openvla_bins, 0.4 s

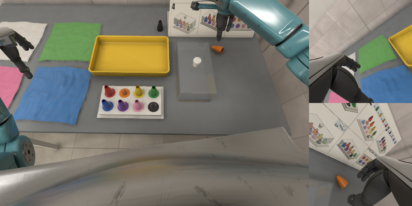R 266 -275 580, 20 53 82, 53 -77 36, 48, tips 15 15 125, 21 78 125, 4 78 125. L -389 -133 459, 0 41 91, 33 86 -39, 96, tips 15 12 123, 21 -106 124, 4 -106 125. Base. Head -9 66. Camera 547, 0 -41 -91

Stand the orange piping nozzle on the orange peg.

153 124 165 120 153 148 126 128 128 128 128 128 128 128 128 128 128 128 128 128 128 128 255 128 128 128 128 128 128 128 128 128 128 128 128 128 128
